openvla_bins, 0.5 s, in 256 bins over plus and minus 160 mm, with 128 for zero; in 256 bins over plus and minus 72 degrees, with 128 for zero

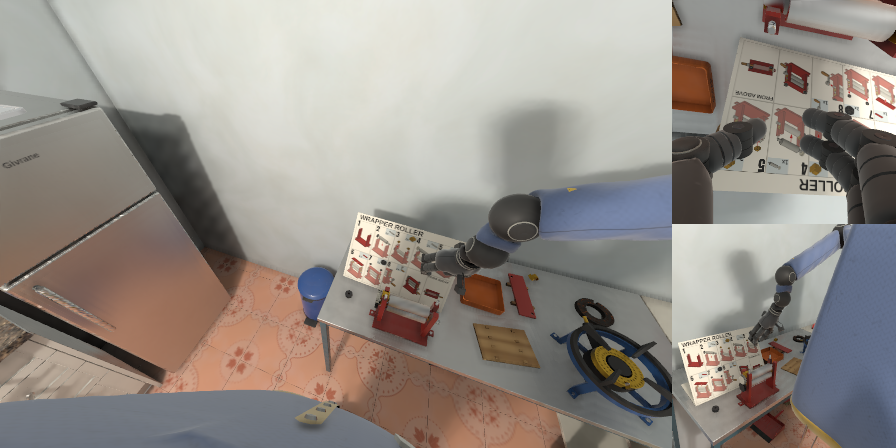R 333 149 727, 4 35 94, -97 -20 11, 35, tips 0 -30 177, 15 28 178, -15 28 178. Camera 878, 0 -72 -70

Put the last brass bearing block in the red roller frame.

220 118 148 142 137 116 59 128 128 128 128 128 128 128 128 128
